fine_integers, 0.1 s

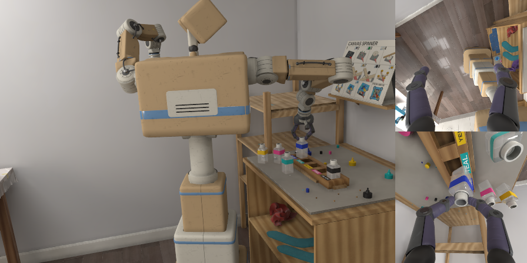R 349 -458 167, 41 2 -91, -5 100 1, 21, tips 0 -19 146, 0 19 146. L 455 279 450, 0 0 -100, 0 -100 0, 126, tips 0 75 146, 0 -74 147. Base. Camera -1441 -237 679, 96 16 -24, 15 -99 -8
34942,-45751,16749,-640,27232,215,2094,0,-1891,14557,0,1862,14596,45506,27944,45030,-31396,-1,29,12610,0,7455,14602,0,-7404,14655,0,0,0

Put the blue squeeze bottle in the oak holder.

39685,-45506,16257,1951,27162,-441,627,0,-852,14159,0,310,14019,45530,27970,45022,-31410,-5,23,12610,0,7455,14602,0,-7404,14655,-13,-7,2
